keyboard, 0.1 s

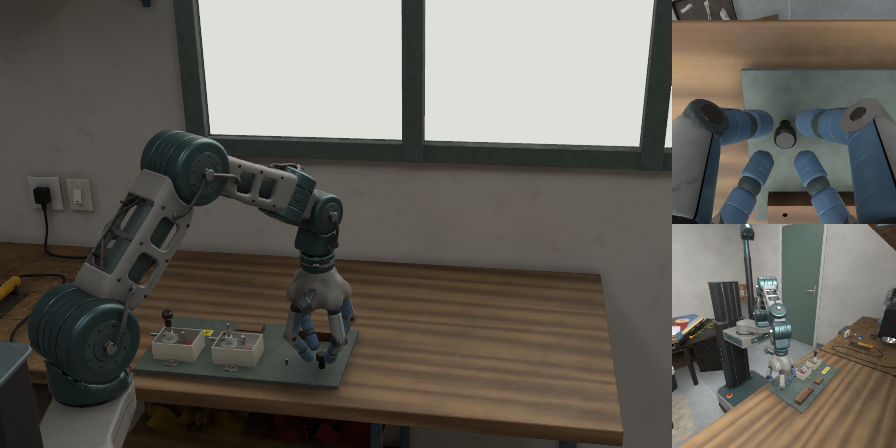R -52 800 1368, 0 100 0, -55 0 84, 33, tips 0 -25 158, 27 0 158, 0 26 158, -26 0 158. Camera 853, -1 38 92, 100 3 0

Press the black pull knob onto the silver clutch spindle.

> f3 x10 thumb 0 -1 0 middle 0 4 -1 ring -4 0 -1
